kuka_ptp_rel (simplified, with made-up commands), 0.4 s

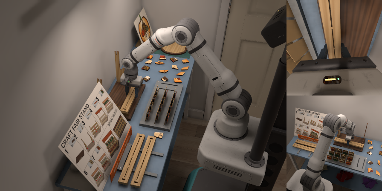R joints 5 38 99 -1 44 -102, 613 -54 838, -1 -1 -100, 99 13 -1, 41. Torso joints 440. Camera 1 1181 2010, 31 -69 -65, -92 -40 -1

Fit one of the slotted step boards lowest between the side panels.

PTP_REL {A1 0.00, A2 0.39, A3 -0.01, A4 0.00, A5 -0.37, A6 0.00}
GRIP(1.3)
